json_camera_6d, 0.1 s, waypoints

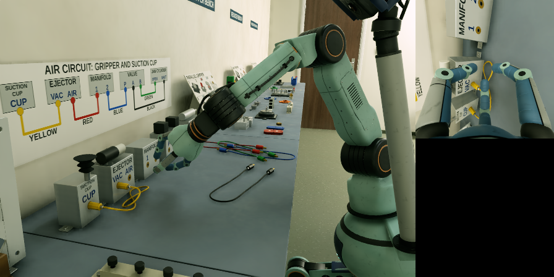R -123 67 875, -64 53 55, 44 84 -30, 32, tips 0 -24 146, 20 12 146, -20 12 146. Base. Camera 371, 0 -97 -26
{"arm": {"position": [-0.123, 0.067, 0.875], "rotation": [0.626, -0.054, 0.778, 0.444, 0.845, -0.299], "gripper": 0.032, "thumb": [0.000, -0.024, 0.146], "index": [0.020, 0.012, 0.146], "middle": [-0.020, 0.012, 0.146]}, "base": [0.000, 0.000, 0.000]}

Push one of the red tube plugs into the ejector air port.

{"arm": {"position": [-0.107, 0.061, 0.898], "rotation": [0.736, 0.000, 0.677, 0.372, 0.835, -0.405], "gripper": 0.032, "thumb": [0.000, -0.025, 0.146], "index": [0.020, 0.011, 0.146], "middle": [-0.020, 0.012, 0.146]}, "base": [-0.001, 0.000, 0.000]}
